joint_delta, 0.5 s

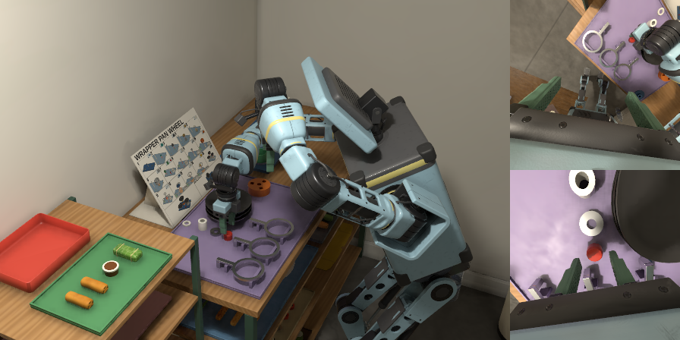R joints 112 24 -95 85 87 -83 92, 545 -102 883, 0 0 -100, -51 -86 0, 48. L joints 147 19 -76 84 -60 115 -105, 425 76 1266, 0 0 -100, 0 -100 0, 110. Torso joints 420. Base. Camera 573 1596 2193, -6 -84 -54, -100 7 0

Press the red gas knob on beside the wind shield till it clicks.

R485496495495487511500500 B500500500
